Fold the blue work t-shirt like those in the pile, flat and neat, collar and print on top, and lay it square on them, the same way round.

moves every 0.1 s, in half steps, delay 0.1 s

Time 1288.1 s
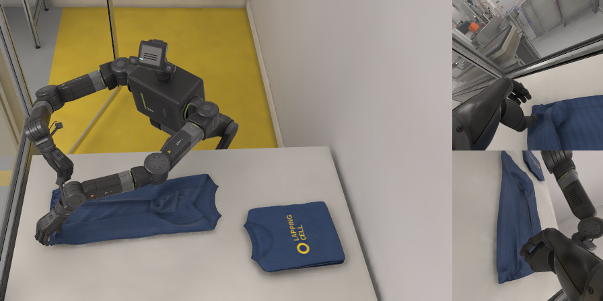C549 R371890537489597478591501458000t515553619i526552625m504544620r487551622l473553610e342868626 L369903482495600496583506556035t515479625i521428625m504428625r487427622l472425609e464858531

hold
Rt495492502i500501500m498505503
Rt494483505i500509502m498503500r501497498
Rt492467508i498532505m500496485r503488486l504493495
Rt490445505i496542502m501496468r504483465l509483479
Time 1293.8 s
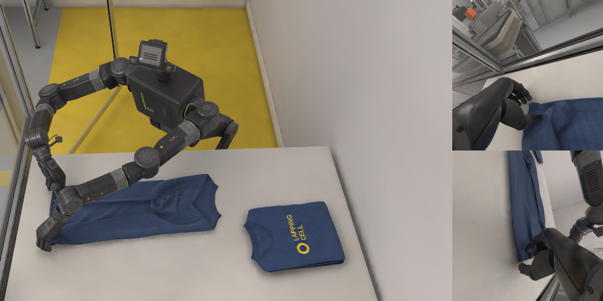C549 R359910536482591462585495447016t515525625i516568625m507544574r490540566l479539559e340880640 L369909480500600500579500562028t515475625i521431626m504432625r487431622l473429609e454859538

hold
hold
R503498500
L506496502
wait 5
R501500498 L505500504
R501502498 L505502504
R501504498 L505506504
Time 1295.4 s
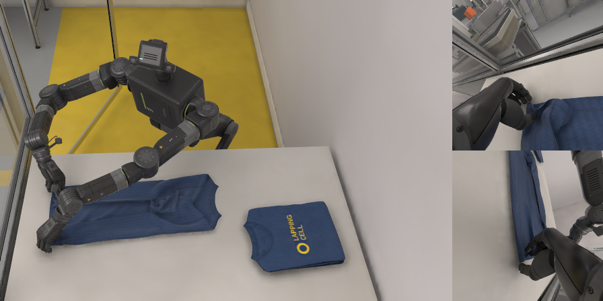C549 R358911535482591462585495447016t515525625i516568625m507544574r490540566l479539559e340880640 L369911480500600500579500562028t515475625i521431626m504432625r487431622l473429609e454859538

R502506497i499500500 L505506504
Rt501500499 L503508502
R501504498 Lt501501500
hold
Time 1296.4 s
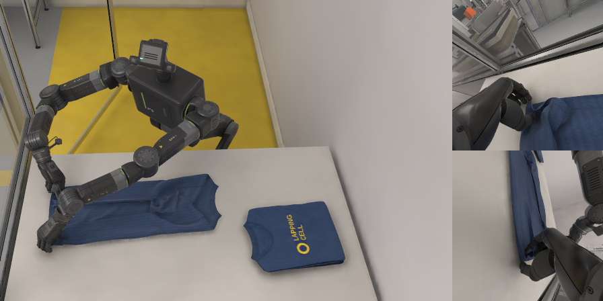C549 R358911535482591462585495447009t515530623i515564624m507544573r490540565l479539558e341881639 L369911480500600500579500562027t514474624i521431626m504432625r487431622l473429609e453860539

Rt500499501i500500501m500500497r500500497
Rm500500497r500500497l500501498
Rt500498501r500501498
Rr500501500 Li500501500m500501500r500501500
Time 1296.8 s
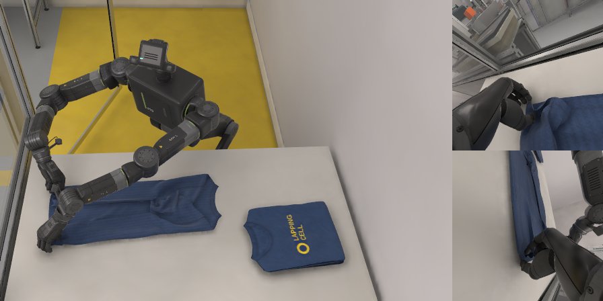C549 R358911535482591462585494447006t515532623i516562625m507544568r490540561l479540555e341881639 L369911480500600500579500562027t515474624i521431626m504432625r487431622l473429609e453860539

Rt501508498i501491498m500500501l500500501 Lt501497501i500506500m500505500r500506500l500505500
R500506500t502520494i503480493m499500500 Lm500505500
Rt504529487i506471486m500500498r499501498l500500499 Lt500496500i500506500m500506500r500506500l500505500
Rt503524489i505476488m500500497l500501498 Lt500494500i500506500m500506500r500506500l500505500
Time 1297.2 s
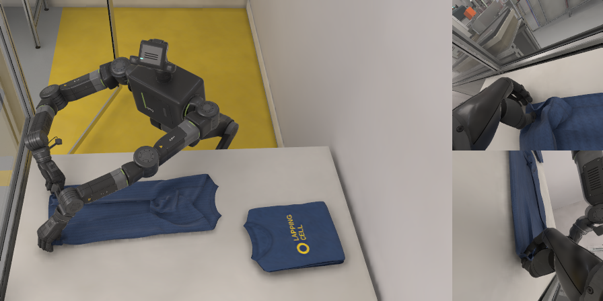C549 R359911535482591462585494447000t516539622i516555623m506544568r490541561l478540555e341881639 L369911480500600500579500562021t515473625i521437626m504436626r487437622l473433609e453860539

Ri505475487m500500497r500501497 Lt501494500i500506500m500506500r500506500l500505500
R500506500t503524488m500501497l500501498 L503506500t501494500i500506500m500506500r500506500l500505500
Rt503525488i505474487r500501498 Lt501493500i500507500m500506500r500506500l500505500
Rl500500498 Lt501493499i500507499m500506499r500506500l500505500
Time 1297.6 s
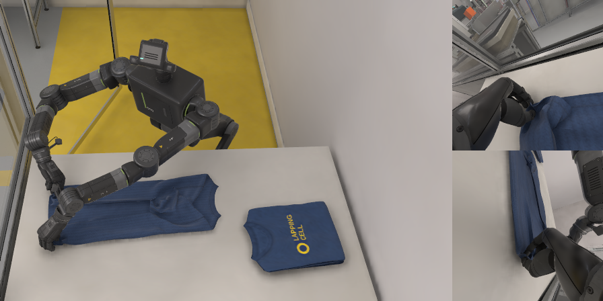C549 R358911535482591462585494447000t516540622i516555623m507545564r490542558l478542552e341881639 L369911480500600500579500562009t514468625i521444626m504444626r487444622l473440609e453860539

Rt503526488r500501498 Lt501493499i500507498m500506499r500506500l500505500
Ri505473486m500500499 Lt501493500i500506499m500506500r500506499l500505500
Rt503527487 Lt501498500m500506500l500505500
Lt501490497m501504498l500506500
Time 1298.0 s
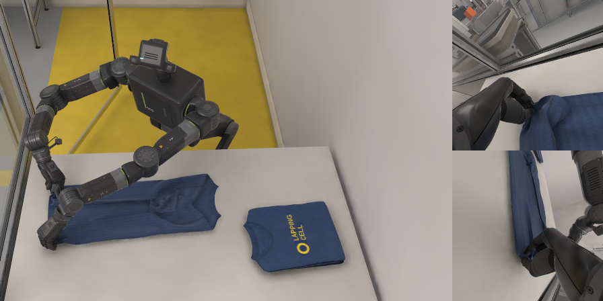C549 R358911535482591461585494447000t516540622i517555624m507545563r490543556l478541551e341881639 L369911480500600500579500562001t514464626i521449626m504448627r487452622l472446609e453860539

Ri505472485 Lt503475490i498513495m501508495
Lt504464484i498518492m501511494
Lt505462482i498520491m501512494
Rt503528487 L504508501
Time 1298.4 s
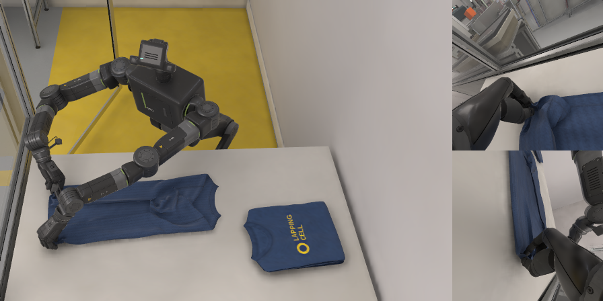C549 R358911535482591461585494447000t516539622i517555624m507545562r490543556l478541551e341881639 L369911480500600500579500562000t514463625i520450625m503449627r487453621l472451609e453860539

Lt505462481i499520490m502513493
Lt505462481
Ri505471484 Lm502514493
R502506501t503528486
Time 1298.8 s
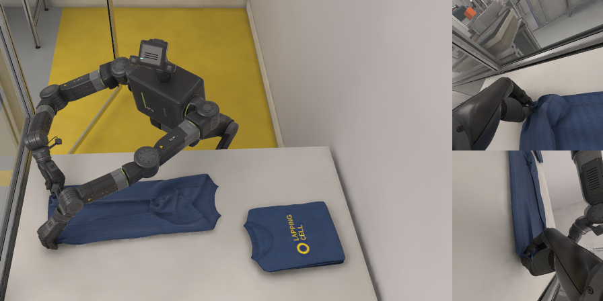C549 R358911535482591461585494447000t516540623i517555624m507545562r490543556l478541551e341881639 L369911480500600500579500562000t514459625i521449626m502451626r487453621l473451609e453860539

hold
hold
R500508500
hold
R502506501
hold
R500508500
L504508501
hold
R502506501
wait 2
R502500501 L504500501
R503494502 L506494502
R508482503503500502500 L509482501499500502500
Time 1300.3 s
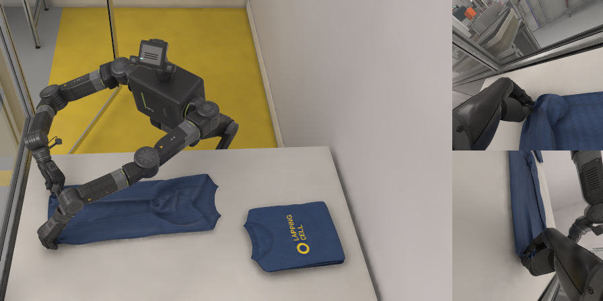C549 R358911535482591462585494447000t516540623i517555624m507545562r490543556l478541551e341881639 L369911480500600500579500562000t514458624i522449626m502451626r487453621l473451609e454860538

R513470507 L513470502498502503500
R517456507503500502500t502522490i504477489 L518456503498502503500
R517450510504498501500t501514495i502484494m500501499l500501499 L522452504498502503500
R522450511506496502500t501512496i502487495l500501500 L524450505496504505500
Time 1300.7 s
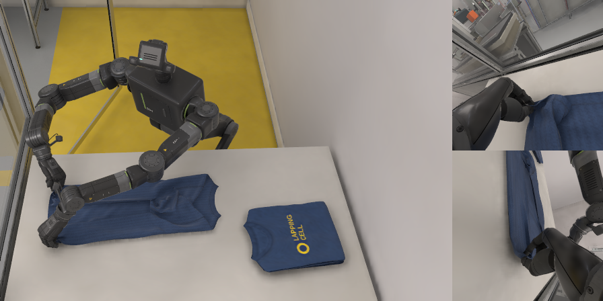C549 R360906536481591463585496447000t516540623i517555624m507545562r490543556l478541551e340878639 L371907480499600499579502561000t514458624i522449626m502451626r487453621l472451609e460858533

R523452512507494500500 L526452502496506505500
R526452512507492500500i502486495m500500501 L527452500498508506500
R526454512507492500500l501500500 L527454500498508506500
R526460512507492500500 L526460502496506505500
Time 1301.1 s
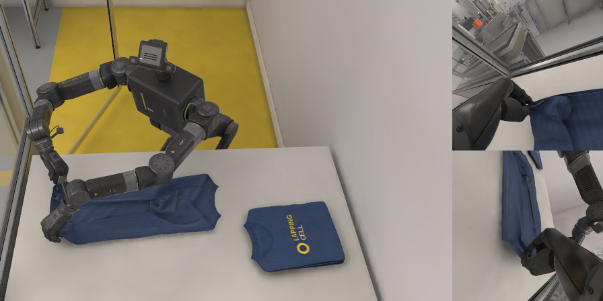C549 R364897538482593467587499450000t515539623i516555625m507546562r490543555l478542551e340874636 L375897480496600496581506558000t514458624i522449626m502451626r487453621l473451609e469855527

R525466510506494499500t501514495 L523466502496504505500
R519476508504496498500 L519474501e521488491
R513484507503496500500 L513482499500502503500
R508490503 L507490500
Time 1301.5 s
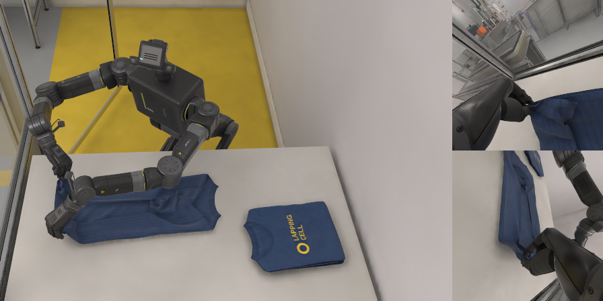C549 R368890540484594469589500454000t515539624i516554625m507546563r490543555l478542550e340871634 L379890480492600495583509556000t514458624i522449626m502451626r487453621l473451609e476853524

hold
hold
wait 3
L502500501
L500500500
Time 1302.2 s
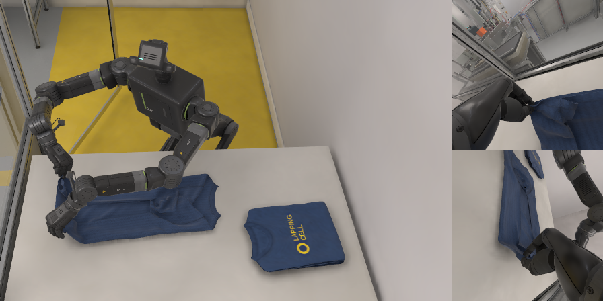C549 R369889540484594470589501455000t515539624i516554625m507546563r490543555l478542550e340870633 L380889480492600495583510555000t514458624i522449626m502451626r487453621l473451609e477852523

hold
hold
hold
R506492502 L509492501
R512486504502498501500 L513486502499502502500
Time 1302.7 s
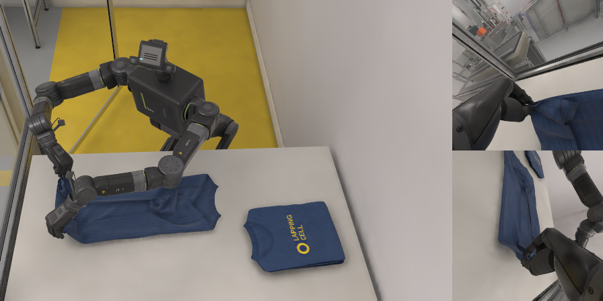C549 R369889540484594470589501455000t515539624i516554625m507546563r490543555l478542550e340870633 L379890480492600495583510555000t514458624i522449626m502451626r487453621l473451609e477852523

R519478504 L519478504499504502500
R525472503503496502500 L524472505499504502500
R531464505503494502500e504476481 L530466502499504502500
R538458505506494502500e505470476 L536460504498506503500
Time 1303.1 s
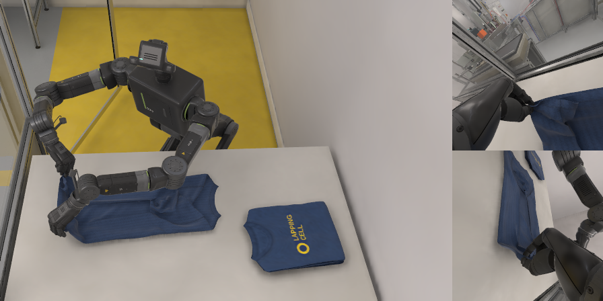C549 R372886541484594471590502457000t515539624i516554625m507546563r490543555l478542550e340868632 L382886480491599494584511553000t514458624i522449626m502451626r487453621l473451609e481851522

R544452507506492502500 L543452506498506503500
R551448508506492502500 L547448507498508503500
R556444508505490504500 L551446508498508503500
R557444509505490504500 L554444507498508503500
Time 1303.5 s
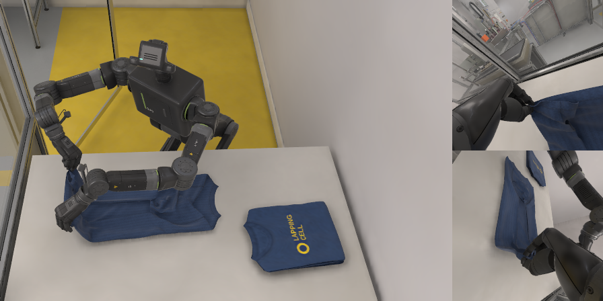C549 R380877542484595473592505461000t515539624i516554625m507546563r490543555l478542550e341862627 L390878481489599493586513550000t514458624i522449626m502451626r487453621l473451609e490849519

R557444509506490502500 L556444508498508503500e554480494
R557446509506490502500 L556446508498508503500
R557446509506492505500 L556448508499508504500
R559446511506492505500 L556448508499510504500
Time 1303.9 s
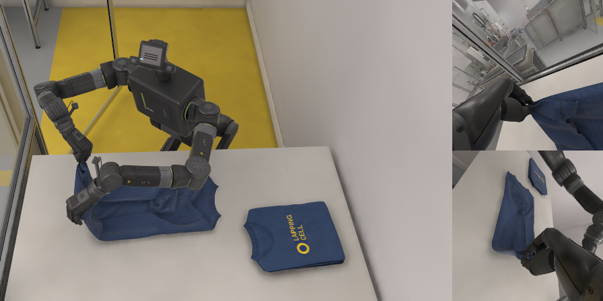C549 R391867544484596476594508468000t515539624i516554625m507546563r490543555l478542550e345855619 L400867482486599492588517545000t514458624i522448626m502451626r487453621l473451609e501845518

R561446512506490505500 L557446509498510503500
R561446512505490504500 L556444511499510502500
R562444510505490504500 L558444512499508502500
R562448510506490505500 L558448512500508503500
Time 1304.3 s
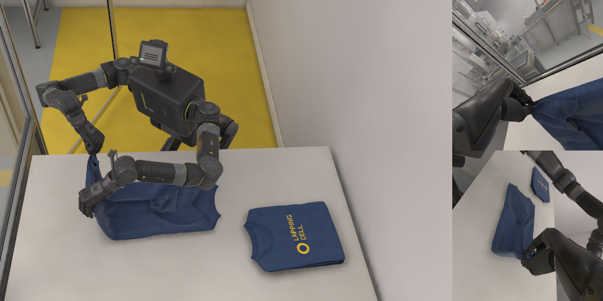C549 R403856546482596479596512475000t515539624i516554625m507546563r490543555l478542550e350847612 L412857483483598492590519539000t514457624i522449626m502451626r487453621l473451609e511843518

R563452511506490505500 L561452512500510503500
R565458513506490505500e538458471 L562456510499510502500
R568464512505490504500e538454475 L563462511498510503500e546494508
R567472514505490504500e537448483 L562470513498510503500e550496509
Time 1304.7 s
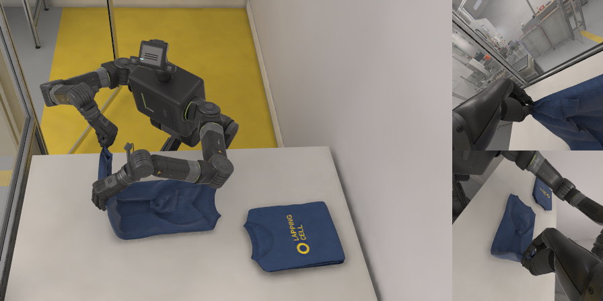C549 R416847547481596482597516482000t515539624i516554625m507546563r490543555l478542550e358838604 L423847485480598492592521533000t514457624i522449626m502451626r487453621l473451609e520842519

R565478513503490502500e536454484 L561476512500510503500
R561484512503490502500e536470481 L558482512502508501500
R553486512503492502500 L552484510500508500500
R547490510503494502500 L547488510500506500500
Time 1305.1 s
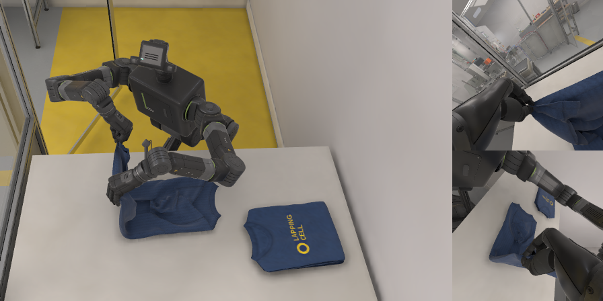C549 R429842549480596483598519489000t515539624i516554625m507546563r490543555l478542550e365829601 L436843487477597493593524527000t514457624i522449626m502451626r487453621l473451609e530842521

R540492509502494501500 L539490508500506500500
R534494507 L533492509500504500500
R527494507500496500500 L524494508500504500500
R518496506 L518496506
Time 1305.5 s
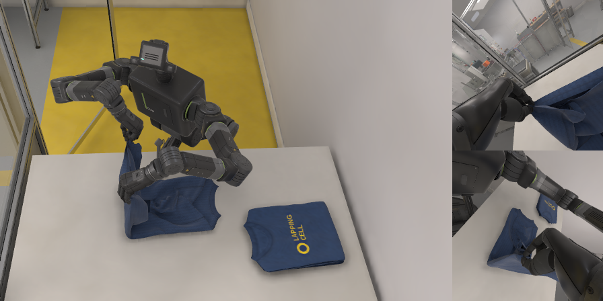C549 R438841550479596484598520493000t515539624i516554625m507546563r490543555l478542550e371827597 L444841488477597494594524523000t514457624i522449626m502451626r487453621l473451609e536843523

R509498504500498500500 L509498504500502500500
R502498504
hold
R499498504
